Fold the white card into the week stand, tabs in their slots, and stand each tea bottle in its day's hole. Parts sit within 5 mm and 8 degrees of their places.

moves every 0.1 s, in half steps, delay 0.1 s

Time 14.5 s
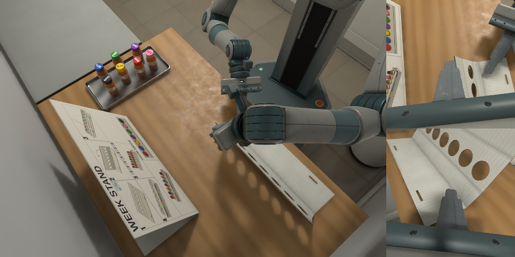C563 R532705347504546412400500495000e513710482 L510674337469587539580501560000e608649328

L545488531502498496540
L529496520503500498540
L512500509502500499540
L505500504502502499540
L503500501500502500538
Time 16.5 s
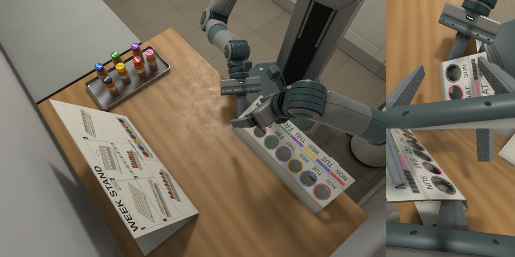C563 R532705347507546411400501493000e511709482 L534687355468586539578501562112e633663327

L515560514
L511558510
L505558504
L497558499
L490556495
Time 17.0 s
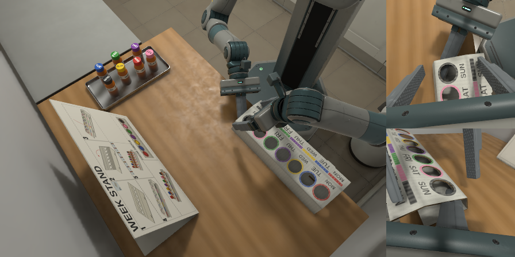C563 R532705347507542409400501493000e512710484 L535693356469586541578498562112e635665328

L483550487
R486530497523504503500 L478542483493500504481
R487528498 L478530483
R488526500 L487524489493498504470
R489520502
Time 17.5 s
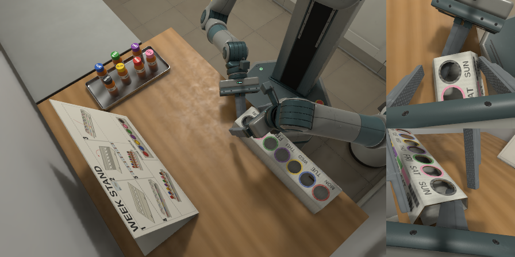C563 R531705347508542410400502492000e511710484 L533699354471586542579497561115e633667330

R489516504 L495516496494500506463
R495512508 L495512496494500506500
R497508511 L497510499496500505490
R498504513 L500510500497500502490
R497502511 L502510503498500501490
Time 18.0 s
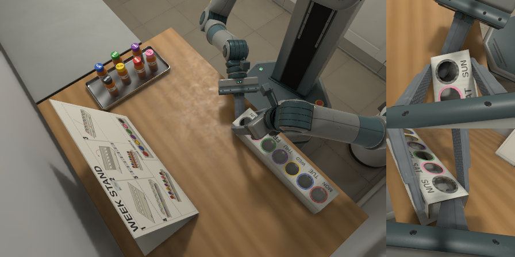C563 R530705347505548412400500494000e511709482 L532701354469586540579500562077e634668330

R498502508
hold
L505508504
hold
hold
R499498517 L505510504501500497506
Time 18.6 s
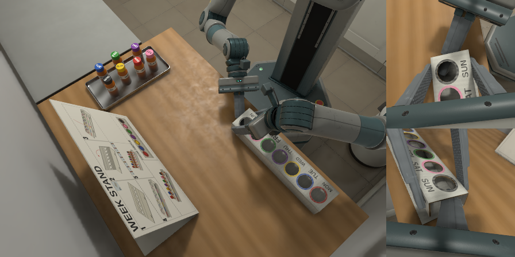C563 R529705348505549413400500495000e510709481 L532701353468586539579501561076e634668330

R496496533 L506512506
R494494548 L506516506
R494494555500498500500 L506518506
R495488561 L506522506
R499486564 L507524508
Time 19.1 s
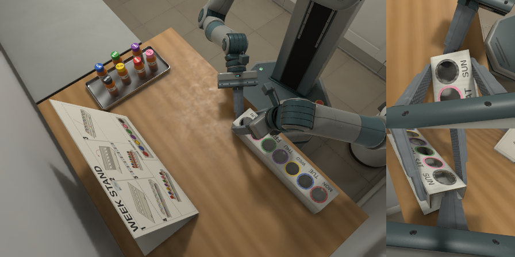C563 R529704355505550414400500494000e508709489 L532702354467586539579502562077e635669330

R501480560500498500500 L509528506
R504476549 L509528506
R504482533 L509530506
L507530508503500493490
L506528506
